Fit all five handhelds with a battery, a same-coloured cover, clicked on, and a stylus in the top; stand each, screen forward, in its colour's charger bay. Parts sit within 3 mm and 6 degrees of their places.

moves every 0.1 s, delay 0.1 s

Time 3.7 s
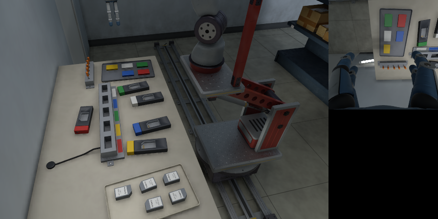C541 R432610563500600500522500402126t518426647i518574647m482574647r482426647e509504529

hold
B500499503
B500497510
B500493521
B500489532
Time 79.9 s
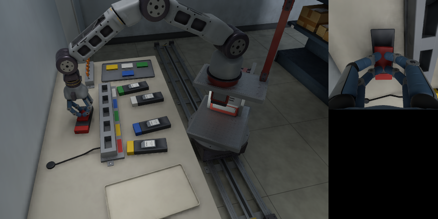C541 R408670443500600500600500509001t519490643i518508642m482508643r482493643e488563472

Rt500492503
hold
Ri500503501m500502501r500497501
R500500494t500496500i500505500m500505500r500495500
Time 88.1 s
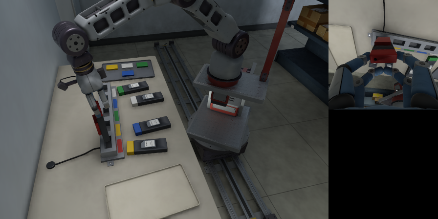C541 R445627403514599505463500593052t519467647i518535647m482507640r482493640e510546456

R505503497500511500500t500512497i500481495m500509503r500490503
R503504499500506500500r500494502
R502504500t500517496i500475493m500498499r500502499
Rt500523494i500467490m500488495r500512495
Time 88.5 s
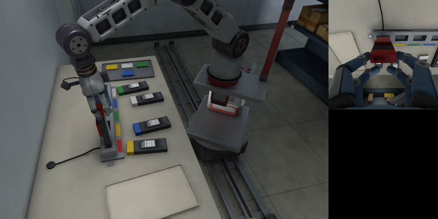C541 R447629402515599503477500597053t519466647i518535647m482516643r482484643e511545456

R500500500t500527492i500463487m500483493r500517493
Rt500525492i500464487m500489495r500511495
Rt500523494i500467490m500498500r500502500
Rt500518496i500473493m500505503r500495503
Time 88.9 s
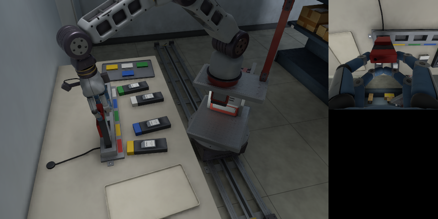C541 R447629402515599503477500597052t519467647i518535647m482506639r482494639e511545456

R499501499500501500500t500514497i500478495m500509504r500491504
R499503499t500512498i500481496m500511504r500490504
R498505499500501500500i500483496m500509502r500491502
R498505499t500513497i500481496m500503501r500497501
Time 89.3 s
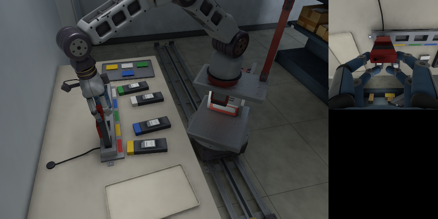C541 R447630402515599503477500597053t519466647i518535647m482515643r482485643e511545456

R498506499500501500500t500518496i500475494m500494498r500505498
R500505500t500523493i500468490m500486494r500513494
R501507500t500524493i500466489m500486494r500514494
R502508500t500522494i500468490m500494497r500507497
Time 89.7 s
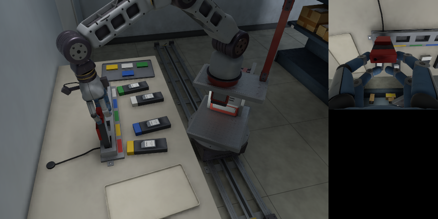C541 R446633401515599503479500598052t519467647i518535647m482508640r482491640e510547455

R503512501t500519495i500472492m500503502r500498502
R504515501t500516496i500476494m500507503r500494503
R503515501t500514497i500479495m500508503r500491503
R501511500t499513498i500481496m500508503r500492503
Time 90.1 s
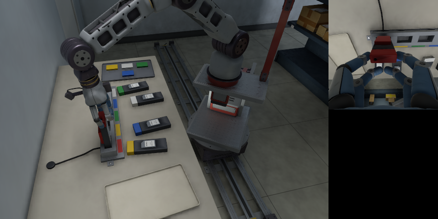C541 R448639402515599503479500598052t519467647i518535647m482510642r482490642e510547455

R500506500t499513497i500480495m500505501
Rt500517496i500475494m500497499r500503499
Rt500520495i500472492m500492497r500508497
Rt500521494i500470491m500491496r500509496
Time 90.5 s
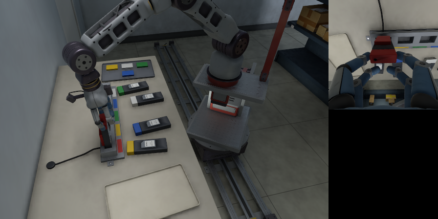C541 R448641402515599503479500598052t518466647i518535647m482514643r482486643e510547454

R500501500t500518495i500473493m500495498r500505498
Rt500508499i500487498m500501501r500499501
R500500500t500499500i500500501m500505502r500495502
Ri500501500m500505502r500495502
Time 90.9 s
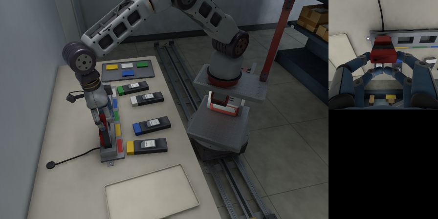C541 R448641402515599503479500598053t518466647i518535647m482509641r482491641e510547454

Rt500499500m500505501r500495501
Rt500499500i500500499
Rt500498500i500501500m500504501r500496501
Rt500495500i500504500m500508502r500492502
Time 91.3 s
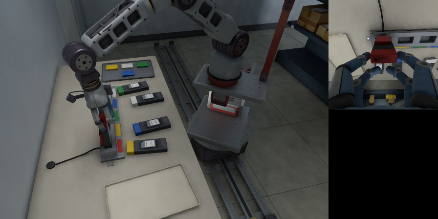C541 R448641402515599503479500598057t518465647i518538647m482514642r482486643e510547454

Rt500492500i500509500m500518503r500482503
R500494500m500522503r500478503
R500486500t500497500i500504500m500518502r500482502
R501481510499495500500i500500499m500511501r500489501
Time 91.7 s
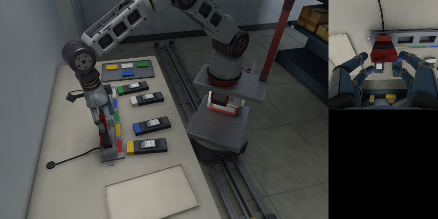C541 R448639402515599503479500598072t518457647i518545647m482533646r482467646e510547454

R503482524499488501500t500502500i500498500
R505491542500480501500i500497500m500503501
R507503555500474501500i500497500
R507511563500469501500i500497500m500501500r500499500
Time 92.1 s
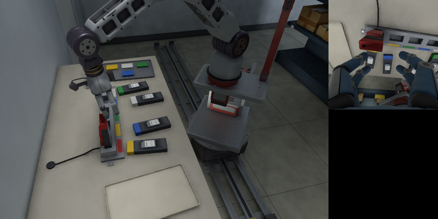C541 R449634414513599505458501591069t518458647i518543647m482540647r482460647e513540460

R507513564499466501500
R507514563499463501500
R506514564499461502500
R504514564499460501500
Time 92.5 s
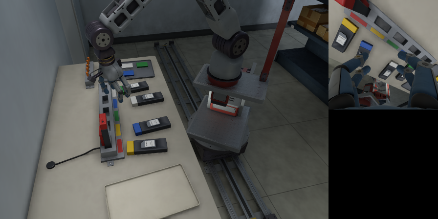C541 R452640441507599508420501559067t518459647i518541647m482541647r482460647e519530473

R501514564499459501500
R499514564498457500500
R497514564498456500500
R493514564498456500500
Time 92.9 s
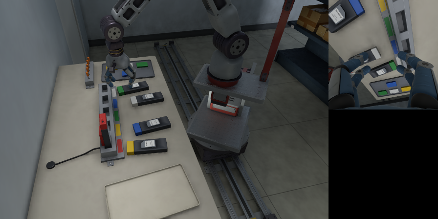C541 R451646468501600508400501503067t518459647i518541647m482541646r482460647e522525485

R490514563498456500500
R486514562499456499500
R483514562499457499500
R480514561499458499500
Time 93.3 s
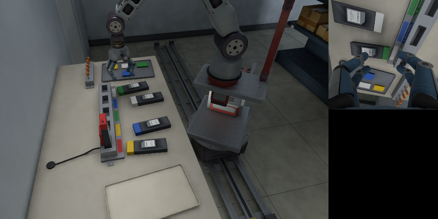C541 R446652495498600504418500443067t518459647i518541647m482541646r482460647e519525497

R479514561499459499500
R476515559500460499500
R475514559500462499500
R474514558500464498500
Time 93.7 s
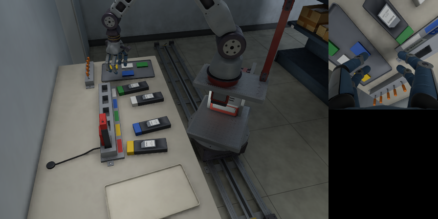C541 R437658520498600501462500407067t518459647i518541647m482541646r482460647e510531510

R473515558500467498500
R474516553500471499500
R477517548500476500500
R483516537501484500500
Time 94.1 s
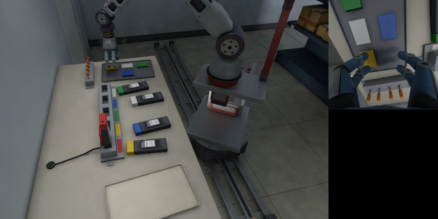C541 R426664543500600499507499400067t518459647i518541647m482541646r482459647e500542523

R488515526501492500500
R493511514
R497509507
R499505501
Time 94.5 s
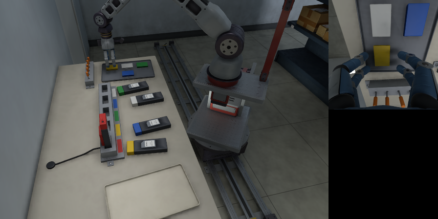C541 R421670553501600500518500402067t518459647i518541647m482541646r482459647e494550530

hold
hold
hold
R500509501
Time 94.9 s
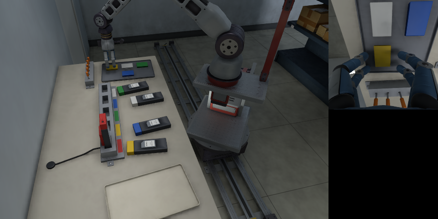C541 R421671553500600500518500402067t518459647i518541647m482541646r482459647e493551530

R499517502500501500500
R499519502
R500514501
R500508500
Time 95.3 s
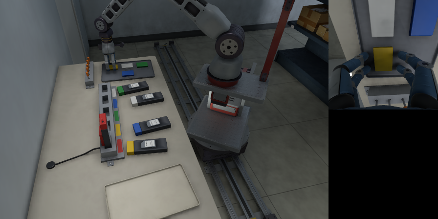C541 R421677554500600500517500401067t518459647i518541647m482541646r482459647e491554531

hold
R500500500
hold
Rt500502500i500498500m500498500r500502500
Rt500505500i500495500m500495500r500505500
hold
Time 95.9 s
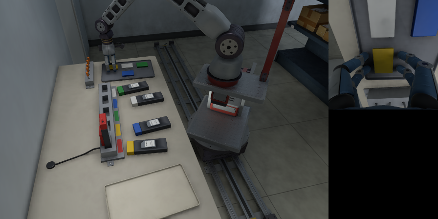C541 R421678554500600500517500401065t518460647i518540647m482540646r482460647e491555531

Rt500505500i500495500m500495500r500505500
Rt500505500i500495500m500495500r500505500
Rt500506500i500495500m500495500r500505500
Rt500506500i500495500m500495500r500505500
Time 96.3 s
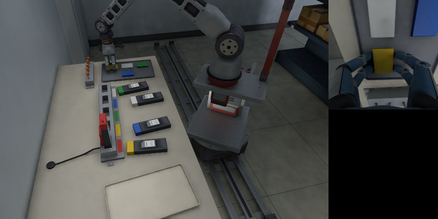C541 R421678554500600500517500401053t518466647i518535647m482534646r482466647e491555531

Rt500506500i500495500m500495500r500505500
Rt500506500i500495500m500495500r500505500
Rt500501499i500499500m500499500r500505500
Rt500505499i500493499m500493499r500506499
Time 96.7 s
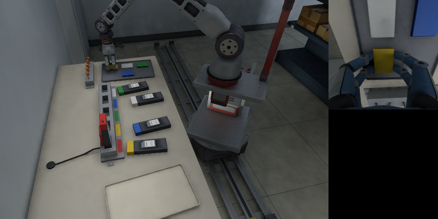C541 R421678554500600500517500401044t518471647i518531647m482531647r482470647e491555531

Rt500513496i500482495m500483495r500516495
Rt500520493i500473491m500473491r500525491
Rt500520493i500472491m500472491r500526491
R500499499i500472491
R501492497
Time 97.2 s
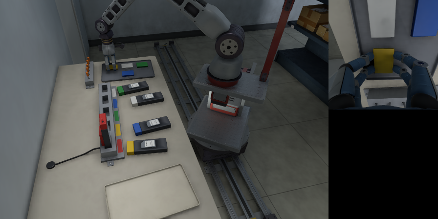C541 R421678554500600500517500401041t518473646i518530646m482529646r482472646e491555531

R504485491
R512480475
R521481458
R527485446
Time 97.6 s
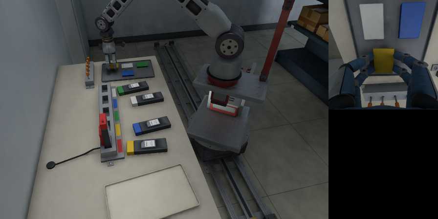C541 R424672547500600500517500401041t518473646i518530646m482529646r482472646e494550528

R529492441
R530496439500501500500
R531498438
R530498437499501500500
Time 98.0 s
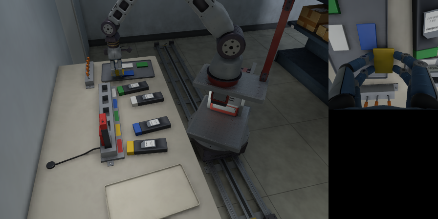C541 R438668518500600501516501401041t518473646i518530646m482529646r482472646e503536511

R528498437
R526498437499501499500
R525498436
R523498436500501500500
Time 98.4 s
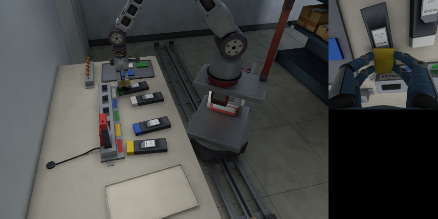C541 R449668495500600500515500401041t518473646i518530646m482529646r482472646e508532501

R521498435500501500500
R519498434499502500500
R519498434
R519498435
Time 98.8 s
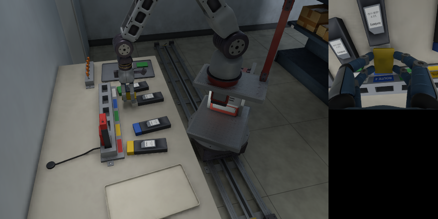C541 R458667468499600501512501401041t518473646i518530646m482529646r482472646e514530487

R520498435499501500500
R522498435
R524498435
R525498436500501499500
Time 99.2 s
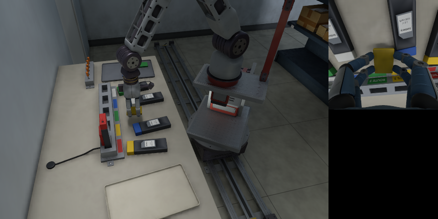C541 R467666440499600500511500401041t518473646i518530646m482529646r482472646e519530473

R526499437
R525501439499501500500
R524503444
R519506457
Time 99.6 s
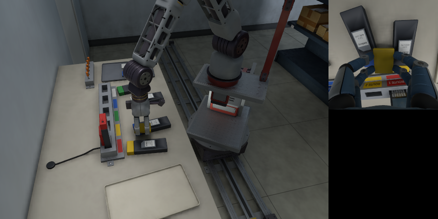C541 R479666411499600500510501400041t518473646i518530646m482529646r482472646e526534456

R513508471
R506509484
R502507493
R500504499
